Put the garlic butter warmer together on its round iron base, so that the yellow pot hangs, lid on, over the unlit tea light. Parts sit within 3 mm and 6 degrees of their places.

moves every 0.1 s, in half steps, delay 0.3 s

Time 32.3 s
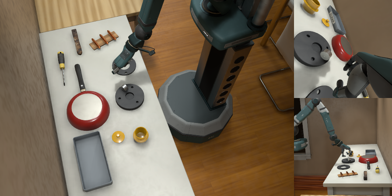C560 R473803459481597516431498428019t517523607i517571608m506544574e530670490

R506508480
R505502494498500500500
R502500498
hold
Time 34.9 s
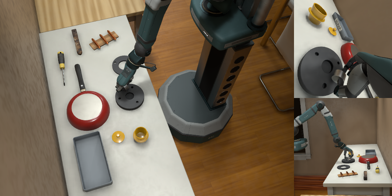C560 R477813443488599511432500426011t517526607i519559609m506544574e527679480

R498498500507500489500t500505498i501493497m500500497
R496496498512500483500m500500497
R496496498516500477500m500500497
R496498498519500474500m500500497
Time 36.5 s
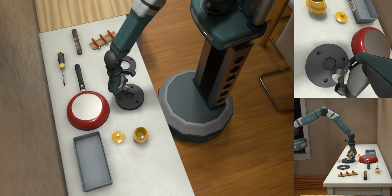C560 R476813443541580544446560441007t518531606i518561609m506544563e520692476

hold
hold
Rt500502499i501496498
R500502500t501500500i500499500
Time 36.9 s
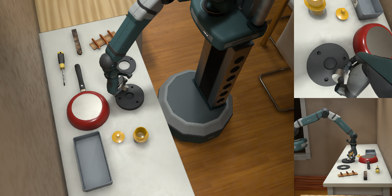C560 R476813443546575547449566444007t518531606i518561609m506545563e519696475

Rt500498500i500502500
Rt499495501i499504500
Rt498489500i499512499m500499503
Rt497485502i498517499m500500506
Rt498490501i498513499m500500506
Rt498495500i499506499m500500506
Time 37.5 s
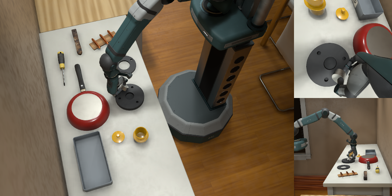C560 R476813443546576547449566444012t518528607i517564609m506545563e519696475

Rt500499499i500504500m500499505
Rm500499504
R498502500m500500503
R498502498i499504500
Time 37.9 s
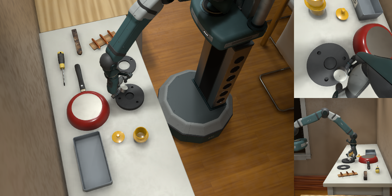C560 R476813443545576547449565444030t515516608i516577607m506544570e519696475

R496502496
R493502491i499504500
R489500489
R489496487i499504501
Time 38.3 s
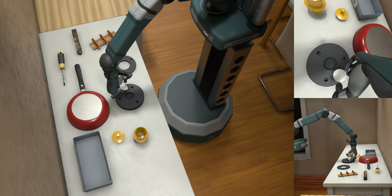C560 R476813443545576547449565444030t516516607i516577607m506544574e519696475

R489492489
R493484491i500500501
R495470493i500498500
R498454498500498500500
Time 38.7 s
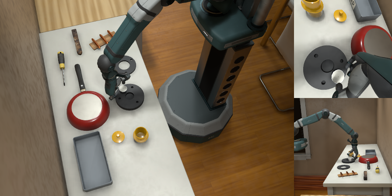C560 R474812441545576547449565444032t516516607i516581608m506544574e518698474

R502454500493492507500
R508468501486480521500i500499500
R512484501481470530500
R512494503479466534500
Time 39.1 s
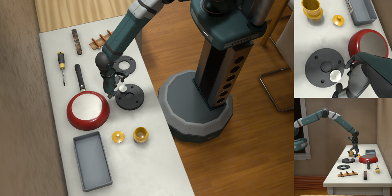C560 R473805440544576547450565443031t516516607i516580608m506544574e519695475

R512498503480466536500
R514500503480468538500
R514502501482468540500
R512502501484468543500
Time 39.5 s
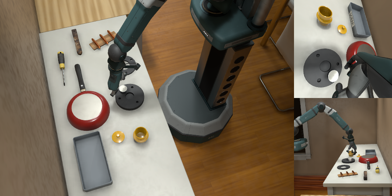C560 R474803440516589542452545425031t516516607i516579608m506544574e526682478

R512504503486468545500
R512504503488470545500
R512504503490472545500
R510504503490476543500
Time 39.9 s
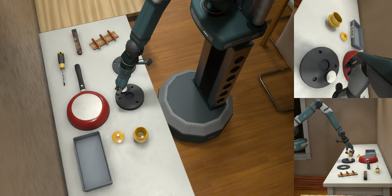C560 R475803440480593530462521410031t516516607i516579608m506544574e532674480

R510504503492480537500
R506504501495486530500
R504502500496492518500
R502502500499496508500
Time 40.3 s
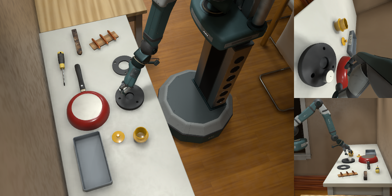C560 R477804440447583517476504403031t516516607i516579608m506544574e533674479

R500500500
hold
hold
hold
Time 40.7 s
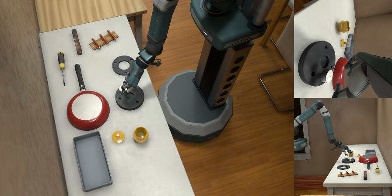C560 R477804440437576512482500402031t516516607i516579608m506544574e531676478

R498518504500502500500
R497536508
R493546507500502500500
R489544505500502500500
R492534503
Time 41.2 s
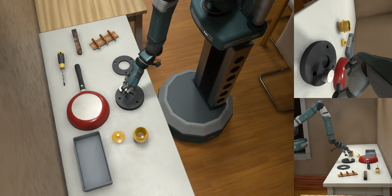C560 R477806440437577512481500402031t516516607i516579608m506544574e531677477

R494522501500502500500
R496510502
hold
hold
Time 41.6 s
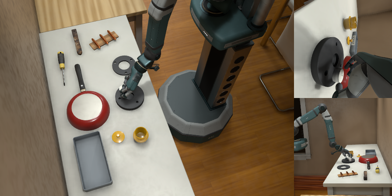C560 R475815441437577513480500402031t516516607i516579608m506544574e526685475

hold
Rt501504499i501495499
hold
Ri501496500
Rt500505500i500495501
Rt500504500i500495500
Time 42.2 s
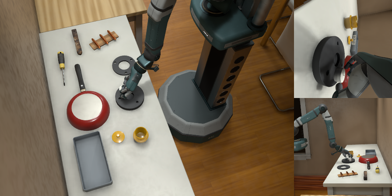C560 R475815442437577513479500402030t516516607i516578608m506544574e525686475

Ri500495500
Rt500498500i500499500
Rt500499499i500498499m500500499
Rt501502499i501496498m500500497
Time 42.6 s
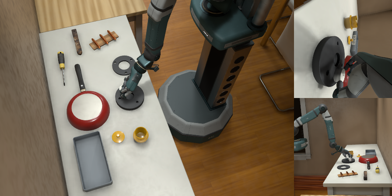C560 R475815442437577513479500402021t516521607i517572608m506544574e525686475

Rt501505499i501495498
R504496496t500505499m500500497
R511486491500498500500t500506499i501494499m500500497
R520484484500494500500m500500497
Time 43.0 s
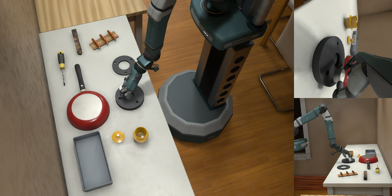C560 R475815442437577513479500402022t516520606i517570607m506544573e525686475

R528492477500492500500m500500497
R531500473500492500500m500500497
R527506472500492500500m500500497
R520508480500494500500
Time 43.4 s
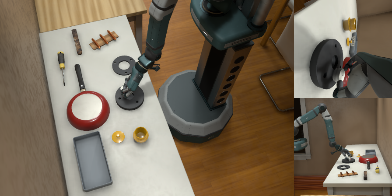C560 R477813440437577512481500402020t516522607i517569608m506544569e527684474

R511504491m500500497
hold
hold
Rm500501498
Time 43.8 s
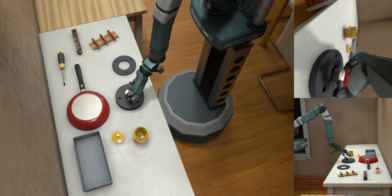C560 R482814435436577509487500401020t516522607i517569608m506544566e529685471

R500500498500500498500
R500500498502500496500
R500500500505500494500
R500500500505502492500
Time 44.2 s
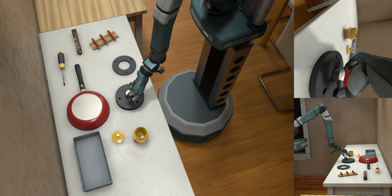C560 R483814434436577508487500401020t516522607i517569608m506544563e530685471

R500500500503502494500
R500504500502502496500
R500508500
R500510500500500498500
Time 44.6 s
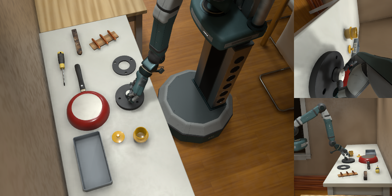C560 R483814434440579511486503401020t516522607i517569608m506545562e530684471

R500510500
R500512500
R500510500
hold
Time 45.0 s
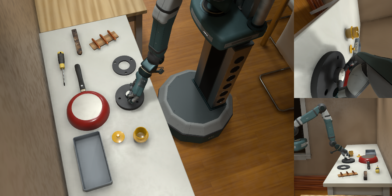C560 R483816434441580512486504401020t516522607i517569608m506545562e530684471

hold
Rt501504498i500495499
Rt500501500i500498500
Rt500499500i500501500
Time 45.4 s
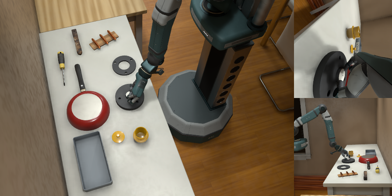C560 R483818434441580512486504401020t516522607i517569608m506545562e529686470

Rt499496500i500503499
Rt499494500i500505499
Rt499494500i499508499m500499505
Rt500497500i499506500m500498507
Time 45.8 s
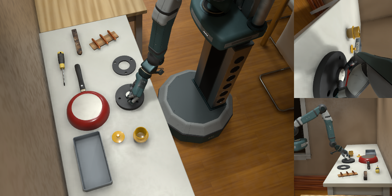C560 R483818434441580512486504401021t516522607i517570608m506545562e529686470

Ri499503500m500498508
R500496500500500500500m500500506
R497478506m500501505
R494458520500504500500
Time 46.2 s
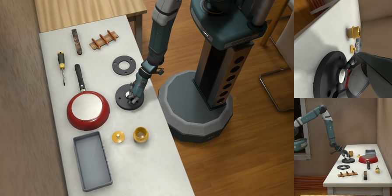C560 R483818434441580512486504401030t515516607i516578607m506543567e529686470

R487458553500512500500m500500502
R478472586498520500500
R469486610498524500500
R467494619500528500500
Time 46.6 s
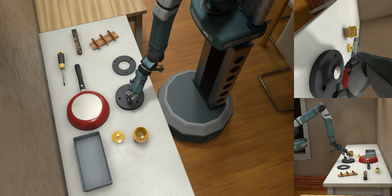C560 R482812437441580513484504401030t516516607i516578607m506544573e530682472

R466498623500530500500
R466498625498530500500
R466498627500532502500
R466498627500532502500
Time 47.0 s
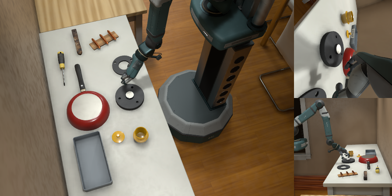C560 R477809460445581522466503406030t516516607i516578607m506543574e527677483

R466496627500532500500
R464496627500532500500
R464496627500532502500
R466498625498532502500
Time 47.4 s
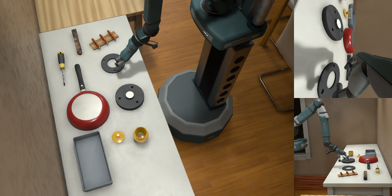C560 R470809485451581533446502416030t516516607i516578607m506543574e521676496

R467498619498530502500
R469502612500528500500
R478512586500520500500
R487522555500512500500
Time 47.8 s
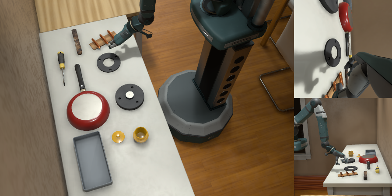C560 R464808511460581542428500431030t516516607i516578607m506543574e518676511

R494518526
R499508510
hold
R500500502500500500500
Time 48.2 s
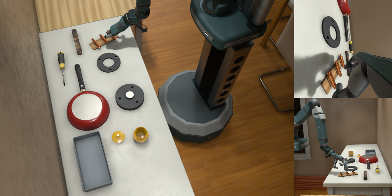C560 R460811526465581547420500441030t516516607i516578607m506543574e515679521

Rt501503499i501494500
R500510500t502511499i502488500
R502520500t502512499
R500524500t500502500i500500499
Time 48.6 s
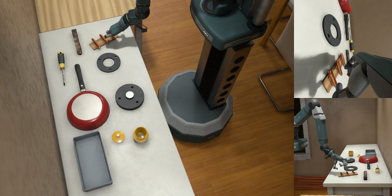C560 R460812527465581547419500441030t516516607i516578607m506543574e514680521

R498524500t500502499i500500499m500500498
R500524500t500503500i500497500m500500501
R502524500t499496500i500497501m500500501
R500522500t500499500i501494500m500500499
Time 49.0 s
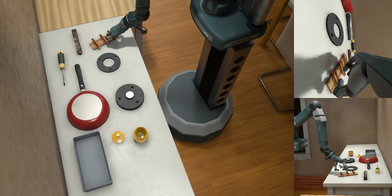C560 R460816527465581547419500441017t517525606i517569607m506543574e512683522

R500520500t501501500i500501500m499500500
R500512500t501504499i500499499m500500499
Rt501504500i500500501m500500501
Rt499500500i500498500
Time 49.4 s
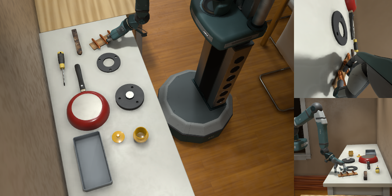C560 R460821527465581547419500441016t517524606i518565607m506543573e509687522

Rt500502499i501496499m500500499
Rt500501500i500499500m500500501
Rt500504501i500496501
Rt500504501i500496501
Rt500504500
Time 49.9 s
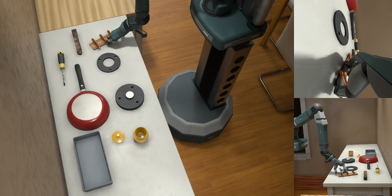C560 R460822527465581547419500441011t517527606i518564607m506543574e509689522

Rt500504500i500495500
Ri500495500
Rt500500499i500499499
Rt501506496i502493495m500500498
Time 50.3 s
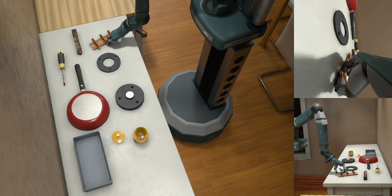C560 R460822527465581547419500441005t517532607i518560608m506543574e509689522

Rt502514492i503487491m500500497
Rt502518490i503484489
R500496498t501513493i502487492m500500497
R501476494498500502500t501510495i502489494m500500497
